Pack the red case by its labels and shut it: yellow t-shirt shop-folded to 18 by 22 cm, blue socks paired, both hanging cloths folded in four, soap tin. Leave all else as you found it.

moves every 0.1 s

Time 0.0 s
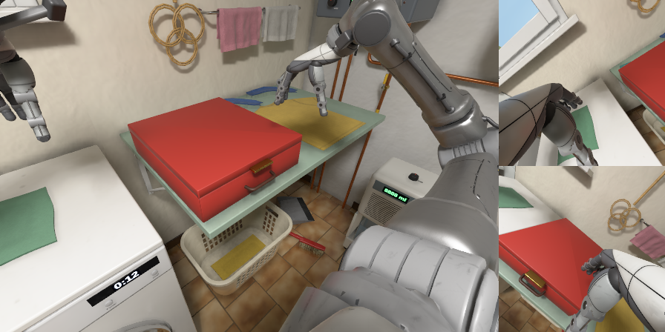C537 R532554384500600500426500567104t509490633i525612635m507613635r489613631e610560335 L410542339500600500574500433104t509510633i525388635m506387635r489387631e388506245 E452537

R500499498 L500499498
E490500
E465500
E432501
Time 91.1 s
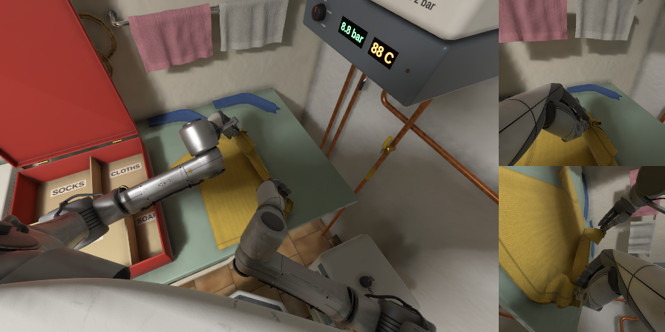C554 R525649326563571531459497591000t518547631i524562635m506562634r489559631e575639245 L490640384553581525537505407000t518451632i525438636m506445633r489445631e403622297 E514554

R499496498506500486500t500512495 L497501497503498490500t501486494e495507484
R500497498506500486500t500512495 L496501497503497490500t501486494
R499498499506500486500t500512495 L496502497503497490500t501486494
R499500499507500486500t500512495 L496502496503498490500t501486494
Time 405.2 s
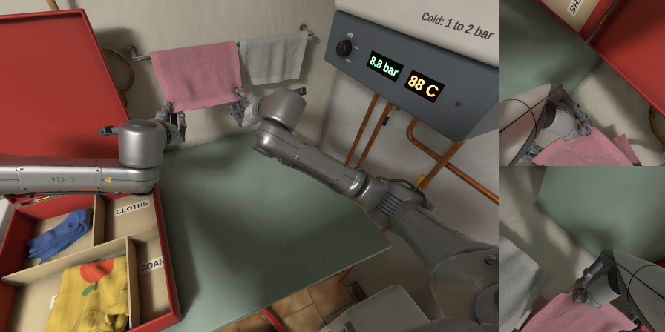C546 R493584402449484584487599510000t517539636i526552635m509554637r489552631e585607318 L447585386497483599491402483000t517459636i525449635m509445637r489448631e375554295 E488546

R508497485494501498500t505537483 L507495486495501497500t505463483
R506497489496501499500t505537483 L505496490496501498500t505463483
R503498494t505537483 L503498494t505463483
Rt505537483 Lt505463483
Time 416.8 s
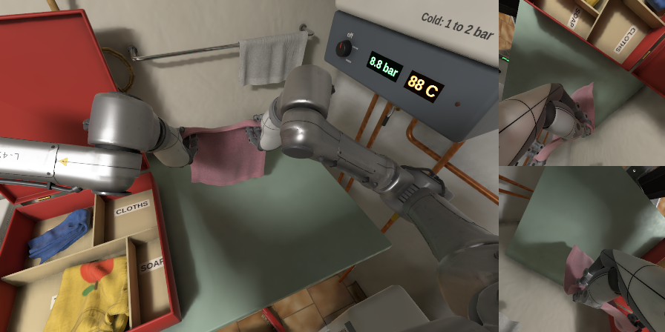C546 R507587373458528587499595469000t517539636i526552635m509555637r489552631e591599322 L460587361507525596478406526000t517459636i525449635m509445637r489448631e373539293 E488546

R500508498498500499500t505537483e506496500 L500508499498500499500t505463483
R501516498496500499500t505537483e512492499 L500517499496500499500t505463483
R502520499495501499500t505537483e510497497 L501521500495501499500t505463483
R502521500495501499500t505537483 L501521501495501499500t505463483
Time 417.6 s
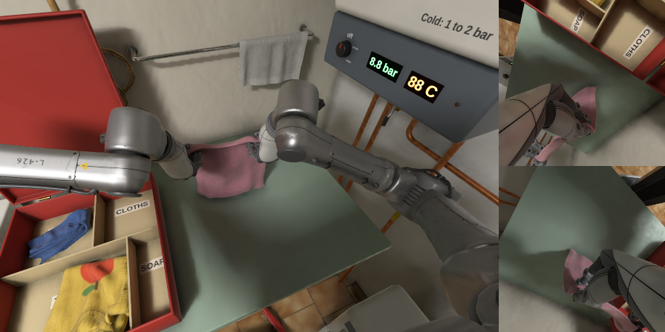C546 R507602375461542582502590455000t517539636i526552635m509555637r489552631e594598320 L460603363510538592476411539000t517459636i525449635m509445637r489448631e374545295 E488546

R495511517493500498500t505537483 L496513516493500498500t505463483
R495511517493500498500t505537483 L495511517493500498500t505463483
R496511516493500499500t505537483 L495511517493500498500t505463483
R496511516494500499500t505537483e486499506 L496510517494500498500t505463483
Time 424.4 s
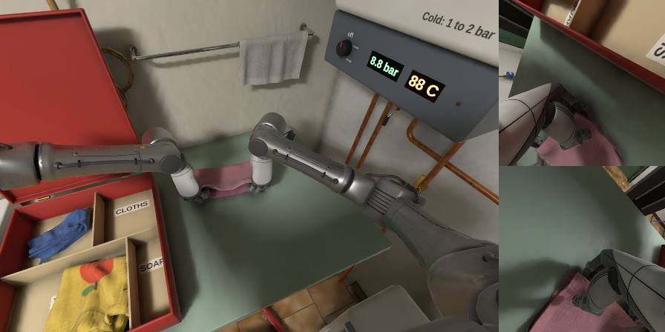C546 R506651380470580552508557418021t516533634i524569634m507570634r489568631e581606320 L457651370519577561469445578021t516467634i524430635m507430634r489432631e387561304 E488546

R503498486t500498500i501500501 L503499485
R503498484 L504499484t500500501r500499500
R503498484 L504498484t500499500i500501500m500501500
R503498484 L503497483t500499500
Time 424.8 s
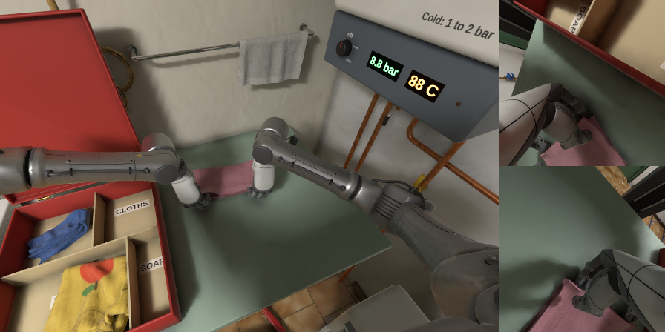C546 R508650374470580552508557418020t516533634i525569635m507569635r489570631e585608317 L459650364519577561469445578021t516467635i525431636m506431635r489431631e385561302 E488546

R503496484 L503495484
R503493485 L503492485
R503487487t499496500i500504500m500504500r500504500e503501497 L503487487t500503500i500498500m500498500r500497500
R504478488t499495500i500505500m500505500r500505500e507491504 L502479487t499505500i500495500m500495500r500495500
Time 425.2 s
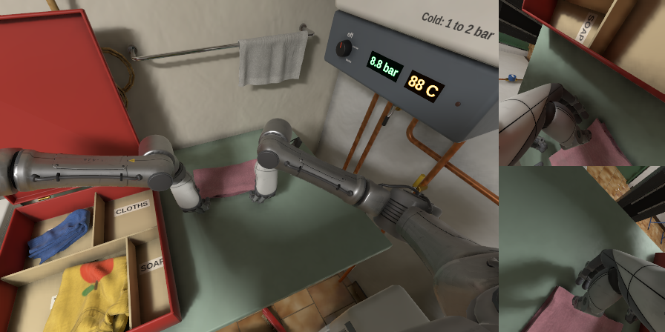C546 R509646368470580552508557418024t515531634i525570635m507571635r489571631e588609315 L460646358519577561469445578022t515468634i525430636m506430635r489429631e382559300 E488546

R504472490t499497500i500503500m500503500r500503500e512479511 L501472488t500502500i500498500m500498500r500498500
R503468494t499495500i500505500m500504500r500504500e512471516 L499469491t499504500i500496500m500496500r500496500
R503468498t499494500i500506500m500505500r500505500e510469517 L498468494t499506500i500494500m500494500r500494500
R504469501m500505500r500505500e507474514 L498470496
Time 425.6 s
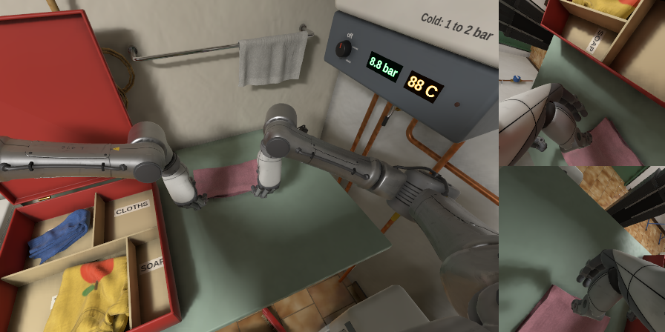C546 R510634366470580552508557418036t514525634i525577635m507577635r489577631e593598320 L459633355519577562469445578034t514474634i525424636m506424635r489423631e378551298 E488546

R504473502e504480511 L499474497r500496500
R504478502e505478510 L499479498
R503485502e505479509 L499485498t500501500
R502492501e502487506 L500492499
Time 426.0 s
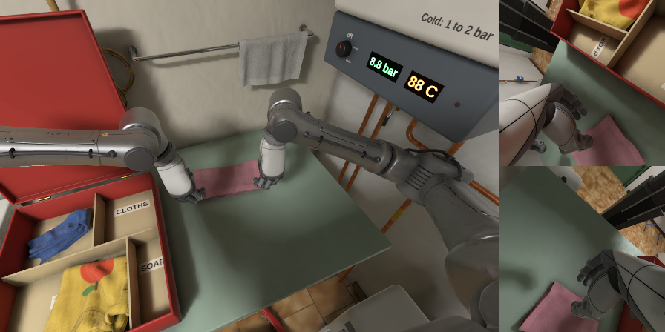C546 R512626367470580552508557418040t514523634i525579635m507578635r489579631e596589324 L459626354519577561469445578039t514477634i525422636m506422635r489421631e377545297 E488546

L500497499
hold
hold
R504499503507500499500t499497500i500503500m500503500r500503500 L501499499497494499500t500502500i500498500m500498500r500498500
R509499508513499498500t499495500i500505500m500505500r500505500 L502499500494488498500t499505500i500495500m500494500r500495500
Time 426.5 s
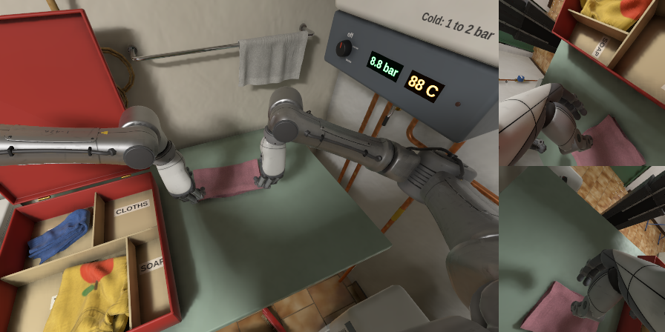C546 R513625368470578555508559420041t514522634i525579635m507579635r489580631e598588324 L459625354517578560466447578040t514477634i525421636m506421635r489421631e377545297 E488546

R511499510516499497500 L503499502493485497500t499509500i500491500m500491500r500491500
R510498511516499498500 L504499502493484497500t499509500i500491500m500491500r500491500e505501505
R510497511516499498500 L504498503493485497500e507498506
R511496512517499497500 L505498504493485498500e508501507
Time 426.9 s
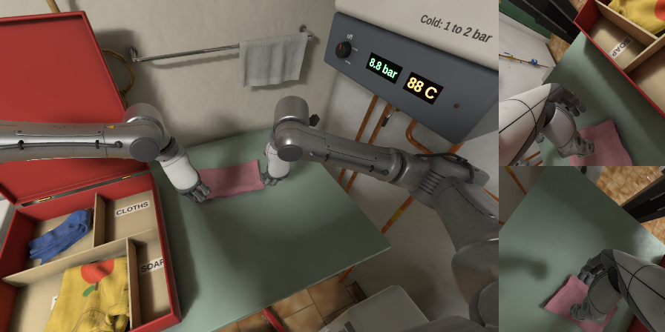C546 R517625374472564571512576436050t513518634i525584635m507583635r489584631e602589321 L460626355507583555447457573059t512486634i525411636m506411635r489411631e379545299 E488546

R511495513517499497500 L505499505493485498500e508504507
R511493515516499498500 L506498506493485497500e508503507
R511494514516499498500 L506499506493485497500
R511494515516499498500 L507499507493485497500
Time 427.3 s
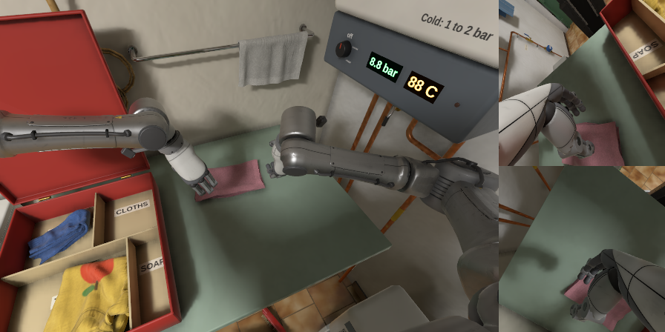C546 R522622381473547584516588456050t513518634i525584635m507583635r489584631e606589318 L462626358499589546430467563060t512487634i525411636m506411635r489410631e382546302 E488546

R512494516516499497500 L507498507493485497500
R512493517516499498500 L507498508493485498500
R511492517517499499500 L507498509494485498500
R511492517517500500500 L508499509494486497500
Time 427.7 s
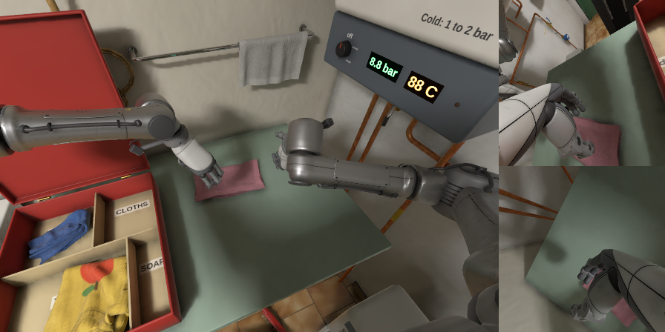C546 R527618389473526593520596478050t513518634i525584635m507583635r489584631e610590314 L465625361493593535416475549060t512487634i525411636m506411635r489410631e386547304 E488546

R512492518516501502500 L508499509493485497500
R512491519515501505500 L508499510493485497500e512501508
R512489520515501507500 L508499511493485497500
R512488521515502507500 L508499511493485498500
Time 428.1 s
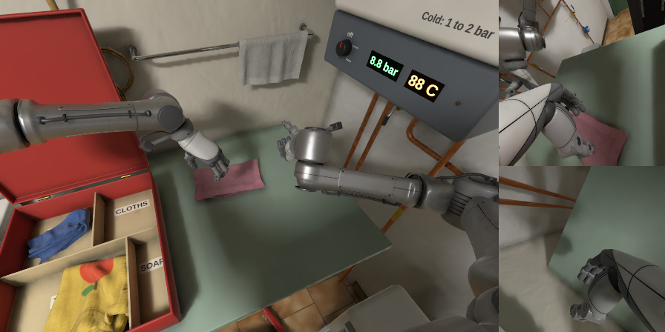C546 R532613398473504596514599500050t513518634i525584635m507583635r489584631e614593310 L469625366490597522406483531060t512487634i525411636m506411635r489410631e390547307 E488546

R512485523515502507500 L508500511494485497500
R512485524515502507500e499513490 L508503512495485495500
R512483525515502507500e496515491 L509510514496485494500
R512483525515502507500 L510516516496485495500
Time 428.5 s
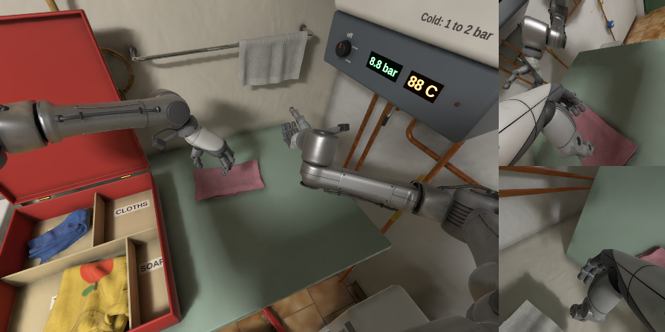C546 R538606409477480595505598522050t513518634i525584635m507583635r489584631e614598306 L473628371492599511401491510060t512487634i525411636m506411635r489410631e394551310 E488546

R513482526515502508500 L512522518496485495500
R513481527515501508500 L513525519497485494500
R512481526514501507500 L513526519497486494500
R510483524513502506500 L512525518497487495500
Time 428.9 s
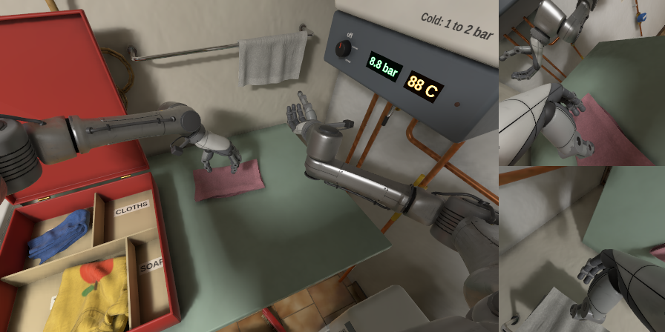C546 R543598420482458589495591542050t513518634i525584635m507583635r489584631e611603304 L479638379499600503401499488060t512487634i525411636m506411635r489410631e402560312 E488546

R508485519510502505500 L510521514498490496500
R506488514507501504500 L507515510499492497500
R503492507504500502500 L504508504
R501497501502500501500
